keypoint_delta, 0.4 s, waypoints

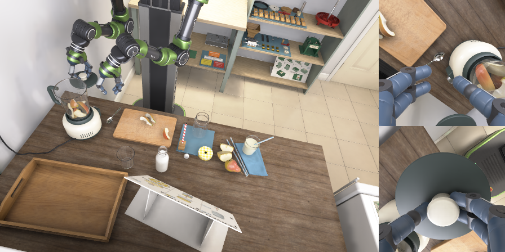R -445 827 935, 0 100 0, 63 0 78, 23, tips 0 -21 144, 12 18 146, -12 20 145. L -266 762 778, -12 99 -7, -86 -14 -50, 27, tips 0 23 145, 12 -22 146, -12 -21 146. Base. Camera 1010, 10 78 62, 99 -12 0

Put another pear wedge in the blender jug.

R500500500509500512490500488t500532484i500476490m500473488 L623614539522507503521498522t500500500i500499500m500500500 B500500500
